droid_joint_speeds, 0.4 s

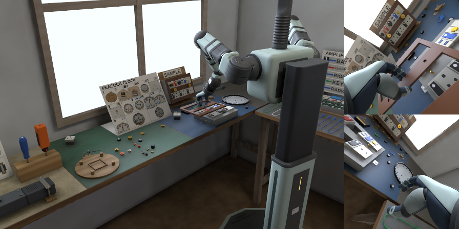R joints 126 26 -5 126 -8 37 -30, 439 -279 115, 0 1 -100, 100 0 0, 52, tips 13 7 104, 20 72 105, 5 72 105, -8 34 55. L joints 112 2 36 109 50 27 26, 495 105 111, -1 0 -100, -97 -25 1, 23, tips 11 -22 104, 19 -58 105, 5 -58 104, -8 -36 47. Torso joints 815. Base. Camera -911 1069 800, 81 -43 -40, -48 -88 -2

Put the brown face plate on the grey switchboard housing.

[0.01, 0.00, 0.00, 0.01, 0.00, 0.00, 0.00, 0.35, 0.000, 0.000, 0.000, 0.000, 0.000, 0.000, 0.000, 0.000, 0.000, 0.000, 0.000, 0.000, -0.15, -0.38, 0.23, -0.48, 0.18, -0.26, 0.05, 0.90, 0.000, 0.000, 0.000, 0.000, 0.000, 0.000, 0.000, 0.000, 0.000, 0.000, 0.000, 0.000, -0.003, 0.000, 0.000, 0.000]
